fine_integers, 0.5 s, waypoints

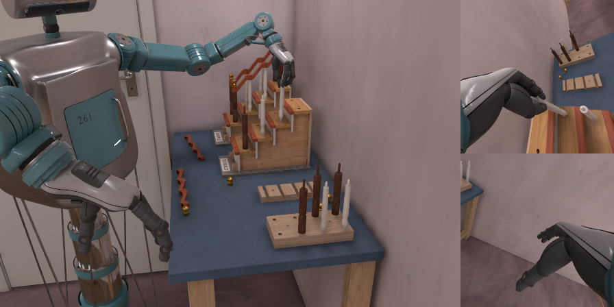R 548 -459 1257, 5 2 -100, 96 26 6, 96, tips 15 -12 123, 21 106 124, 4 106 125. L 488 554 1221, 0 0 -100, -90 44 0, 6, tips 15 -34 124, 24 -54 125, 6 -56 125. Base. Camera 863 -806 1597, -36 83 -42, 92 38 -4
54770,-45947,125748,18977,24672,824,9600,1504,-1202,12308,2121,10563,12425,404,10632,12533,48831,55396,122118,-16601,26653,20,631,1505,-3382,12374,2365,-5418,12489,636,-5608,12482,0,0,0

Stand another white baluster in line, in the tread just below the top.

54783,-45939,125744,18978,24672,820,9600,1500,-1198,12309,2123,10560,12426,403,10630,12534,48435,55404,120796,-16483,26475,-134,0,1607,-4737,11972,2265,-4918,12289,522,-4804,12072,-5,21,2
